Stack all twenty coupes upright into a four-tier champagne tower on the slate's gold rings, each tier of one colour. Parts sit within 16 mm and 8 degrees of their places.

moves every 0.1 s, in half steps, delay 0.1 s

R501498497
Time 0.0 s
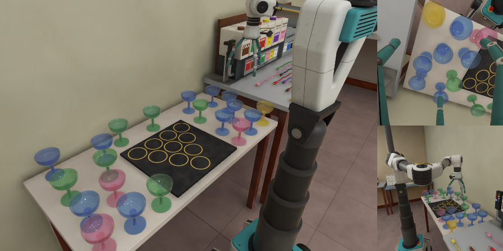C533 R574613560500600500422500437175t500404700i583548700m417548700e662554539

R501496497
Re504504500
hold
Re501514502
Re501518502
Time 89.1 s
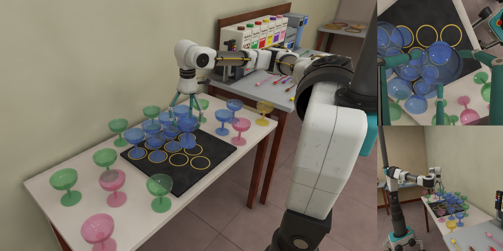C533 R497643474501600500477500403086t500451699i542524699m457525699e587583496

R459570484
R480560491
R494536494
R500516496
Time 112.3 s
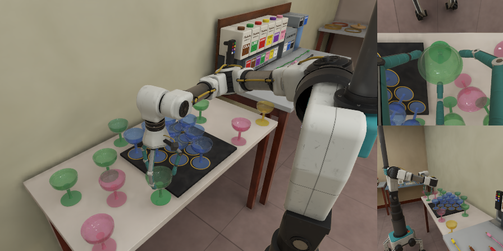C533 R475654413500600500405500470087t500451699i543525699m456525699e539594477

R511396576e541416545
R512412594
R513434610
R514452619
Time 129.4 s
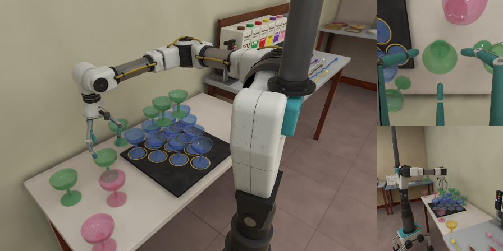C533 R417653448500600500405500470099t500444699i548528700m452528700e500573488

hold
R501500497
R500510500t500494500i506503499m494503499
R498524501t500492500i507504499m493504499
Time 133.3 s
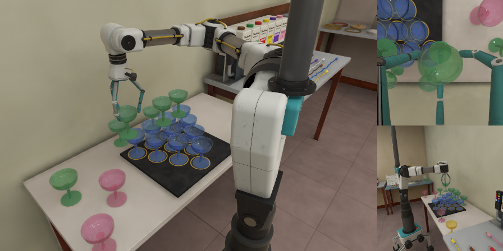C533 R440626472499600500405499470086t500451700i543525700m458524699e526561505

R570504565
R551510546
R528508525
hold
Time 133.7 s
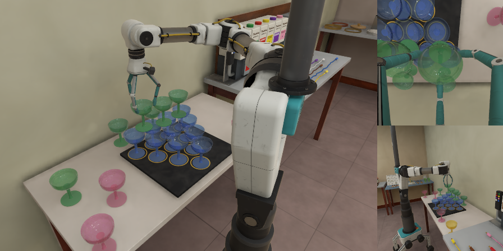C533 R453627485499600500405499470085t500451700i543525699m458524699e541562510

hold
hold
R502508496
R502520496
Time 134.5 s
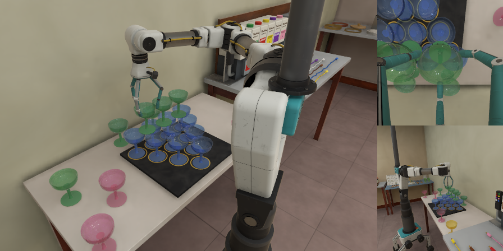C533 R455632487500600500405500470085t500451700i543525699m458524699e543564511

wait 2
R501498497i496497500m503498500
Rt500501500i499499500m501499500
Rt500499500i501500500m499500500
Rt500498500i501501500m499501500
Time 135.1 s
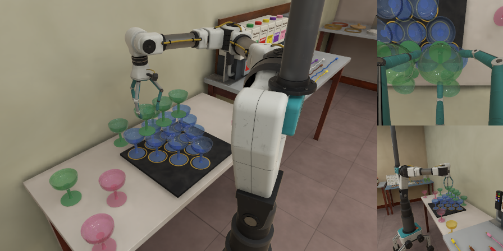C533 R454634487500600500405500470086t500451700i543525700m457524699e543565511

R502494496t500498500i502501500m498501500
R502490496t500497500i502501500m498502500e503492501
R501474497t500495500i504502500m495503500e503484501
R496458500
R482448509500494500500
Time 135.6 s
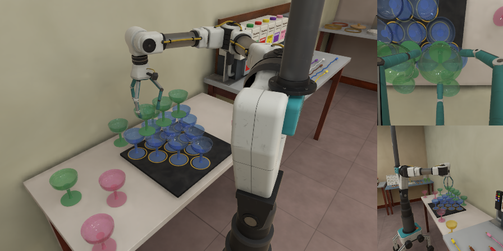C533 R454632486500600500405500470093t500447700i546526700m454526699e543564511

R462450519500484500500
R439468531500472500500
R423486539500462500500
R417504541500456500500
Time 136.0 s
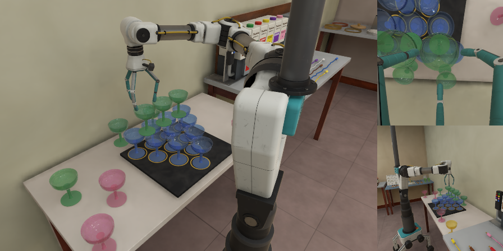C533 R451625489500600500406500465098t500444700i548528700m452528699e538561509

R420514542501454502500
R425522538503452501500e436506474
R431526537503452501500
R436534534501452502500
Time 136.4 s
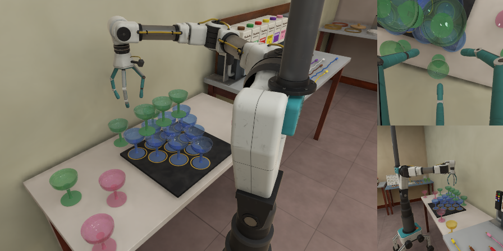C533 R435627498500600499421500439098t500444700i548528700m452528699e526562505

R439542531501454502500
R446556530501454502500
R450566525501454502500
R459580521501454502500
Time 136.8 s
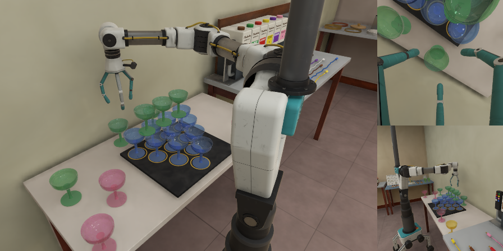C533 R425633503501600499438500421098t500444700i548528700m452528699e516564500

R467588516502456503500
R482584509501466502500e474536481
R490568504503476501500
R497540499
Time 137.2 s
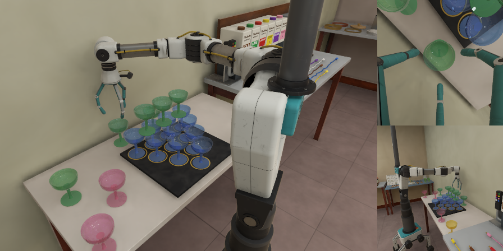C533 R418647507500600499462499408098t500444700i548528700m452528699e509571496

hold
R502502496
hold
hold
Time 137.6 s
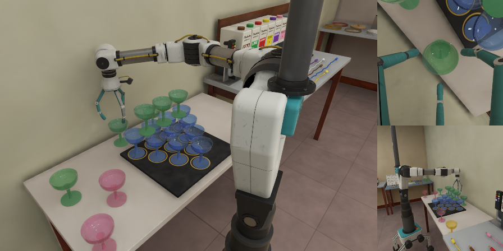C533 R417654508500600500469500405098t500444700i548528700m452528699e508573495

R501508497t500497500i503502500m498502500
R501520497t500492500i507504500m493504500
R501532497i507504500
R501538497
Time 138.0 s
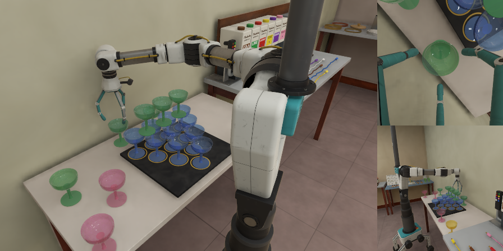C533 R417656508500600500469500405105t500441700i551529700m449529699e508574495

R501538497
R502534496
R502522496
hold
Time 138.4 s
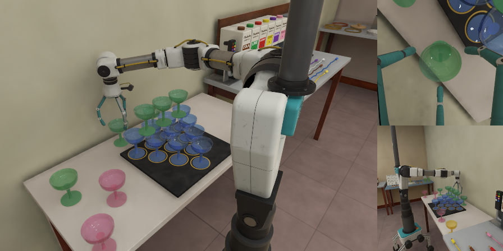C533 R417663507501600500469500405114t500437700i555532700m445532699e507578494

hold
hold
Rt500503500i498499500m503499500
R501500497t500508500i493496500m508496500
R501502497t500512500i490494500m511494500
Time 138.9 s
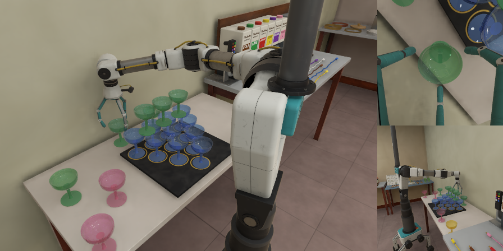C533 R417665507500600500469500405114t500437700i555532700m445531699e508578494

Rt500512500i490494500m510494500
Rt500511500i490494500m509494500
R503492498t500504500i495497500m505497500
R503472498t500505499i493496499m508496499
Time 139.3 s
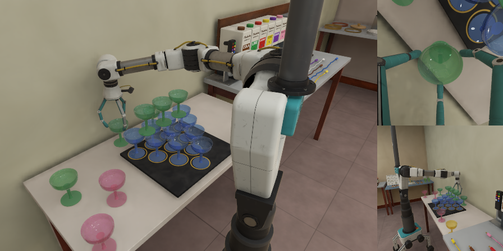C533 R417665507500600500469500405087t500451700i544525700m457525699e507579494

R502444496
R501408497
R501382497501498502500m506496500e501446509
R501364497e500436507
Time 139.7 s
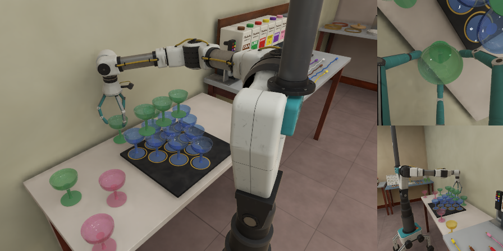C533 R417658507500600500469500405085t500452699i543525699m458524699e508576495

R502356496500498500500e499434503
R502354496499498498500e492436495
R502354496e489436490
R501356497500496500500e490434488
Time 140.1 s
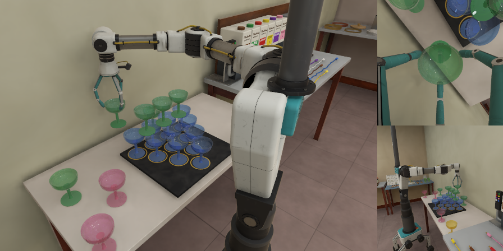C533 R417638508500600500469500405085t500452699i543525699m458524700e509564496

R504358495
R516370495
R533386493500498500500
R563414491
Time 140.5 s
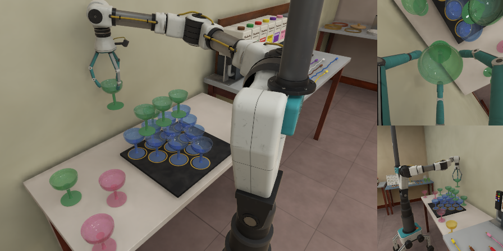C533 R418611507500600500471500404085t500452699i543525699m458524700e509553495

R591436490500496500500
R617460487e606492556
R631474486499496498500e615498555
R639484483e627504550
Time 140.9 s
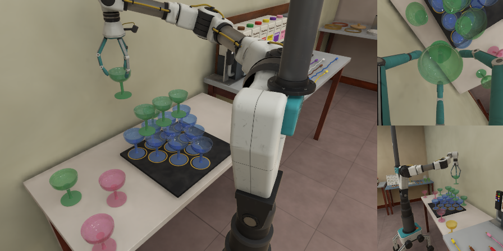C533 R431599506499600500473500404085t500452699i543525699m458524700e521549502

R640486482499498498500e627512543
R641486484499498498500e624514535
R641486484499496498500e626514527
R639484483e625508518
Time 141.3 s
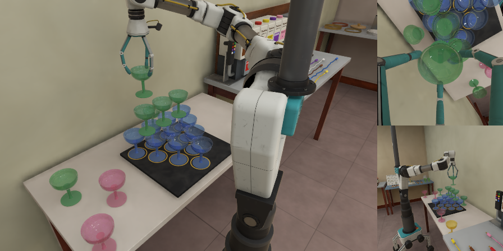C533 R452597504499600501474500403085t500452699i543525699m458524700e543550510

R639486483499496498500
R634488483
R628498485
R606518485499498498500
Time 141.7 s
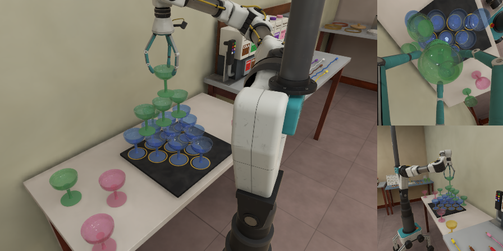C533 R479595502499600501476500403085t500452699i543525699m458524700e566552512

R582542488
R551576491499498498500
R527604494499498498500
R511618495i494495500
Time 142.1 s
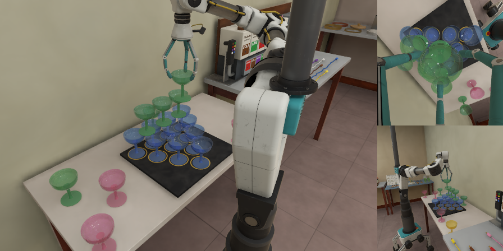C533 R494599500499600500477500403085t500452699i543525699m458524700e581557511

R503618498499498498500
R501600497
R501576497
R501542497
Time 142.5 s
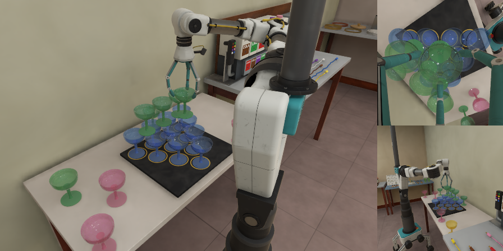C533 R496622500501600499478499402085t500451699i543524700m458524700e586562510

hold
hold
R500496496
hold
hold
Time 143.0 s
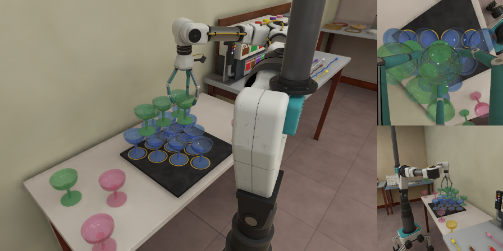C533 R496628500500600499478499402085t500451699i543524700m458524700e587563510

hold
R501508497
R501520497
R501528497
R501526497
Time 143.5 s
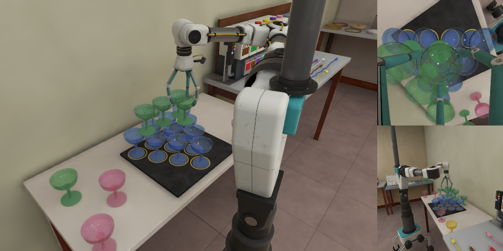C533 R496630500500600499478499402085t500451699i543524700m458524700e587563510

R500516496i493497499m506496499
hold
hold
hold
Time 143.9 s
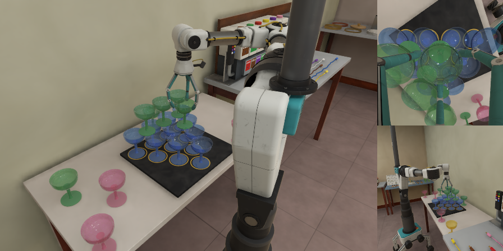C533 R496634500500600499478499402085t500451699i543524700m458524700e587564510

R501498497t500503500i496497499m505497499
Rt500501500i499499500m502499500
Rt500499500i501500500m499500500
Rt500499500i501501500m499501500
R502494496t500498500i501501500m498501500
R501490497t500497500i502501500m498501500
R501476497t500494500i505503500m495503500
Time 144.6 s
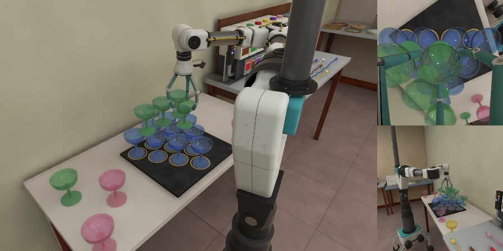C533 R496633500500600499478499402089t500449699i544525699m456525699e587564510

R497460502i504502500
R486450519501502502500t500497500
R471450540501506502500e475486506
R450460567500512500500e456484509
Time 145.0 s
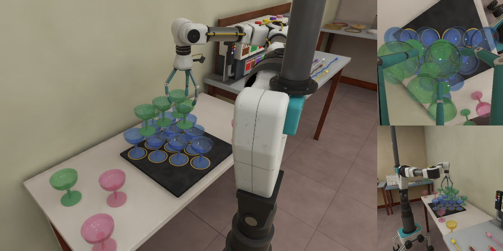C533 R494627502500600500478500403099t500444699i548527699m452527699e586563510

R432468586502516499500
R418478595502520499500
R411488595502524499500i500501500
R406500591501526502500
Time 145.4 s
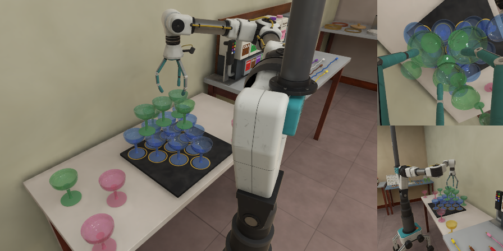C533 R483622517500600499468500405099t500444699i548527699m452527699e575561512

R403510586501528502500
R403530578503528501500e398506496
R406550569503528501500e399510491
R418576554503526501500e410520489
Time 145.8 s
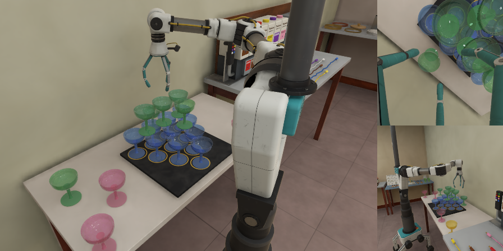C533 R466626532501600499453499412099t500444699i548528699m452527699e557561513

R431594541504524502500
R453608527504522502500
R469610518504518502500
R485594507501514502500
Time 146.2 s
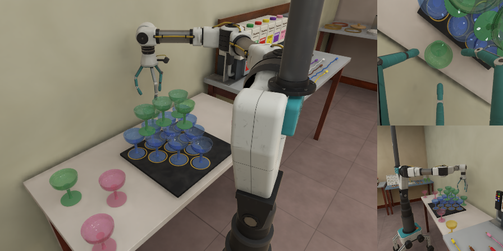C533 R454642539500600499441500419099t500444699i548528699m452527699e543565511

R494570502501508502500
R499540498
hold
hold
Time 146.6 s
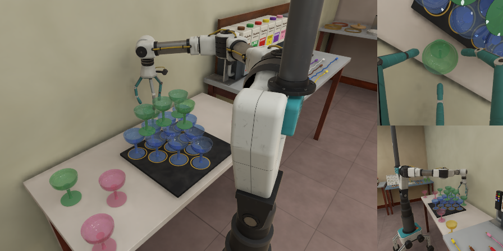C533 R453654540500600500437500422099t500444699i548528699m452527699e540571510

hold
hold
R501508497t500495500i505502500m495503500
R500518496t500492500i507504500m493504500
R501532494
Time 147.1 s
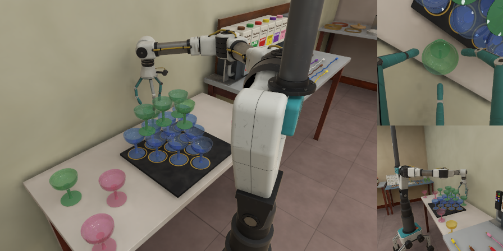C533 R453655541500600500437500422101t500443699i549529699m451528699e540572510

R501538497m497502500e488512496
R502538496
R501532497
R501520497
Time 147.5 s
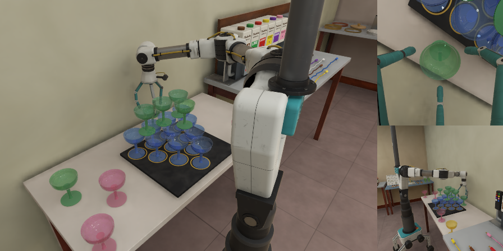C533 R453661540500600500437500422114t500436699i555532699m445531700e539574509

R501508497
hold
hold
hold
